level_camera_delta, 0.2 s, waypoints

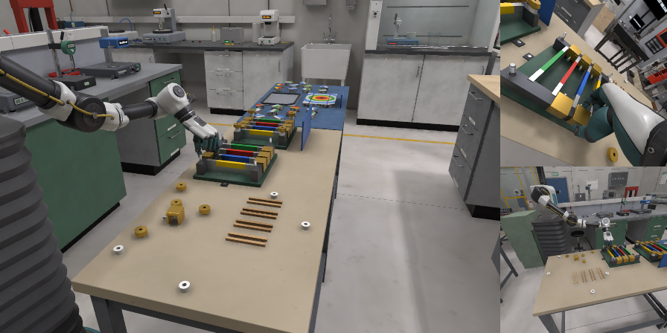R -150 472 1091, 0 100 -1, 95 0 -30, 23, tips 16 20 124, 15 71 125, 6 45 63, -10 43 56, -22 42 51. Base. Camera 1381, -1 43 90, 100 1 0

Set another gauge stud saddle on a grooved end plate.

R499484500500499500505t500498500i500505500m500498507r500498504l500499503 B501500500
